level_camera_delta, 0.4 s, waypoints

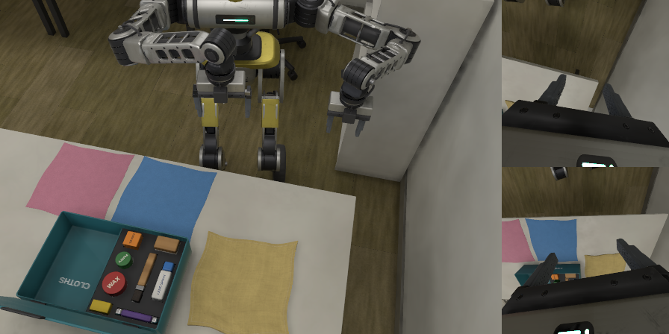R -72 821 740, 0 100 0, 100 0 -2, 110. L 256 930 770, -1 100 0, 98 1 -18, 69. Base. Camera 1132, 0 82 57, 100 0 0

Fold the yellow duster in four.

R500501499500500500500 L500500499500500500500 B611499487
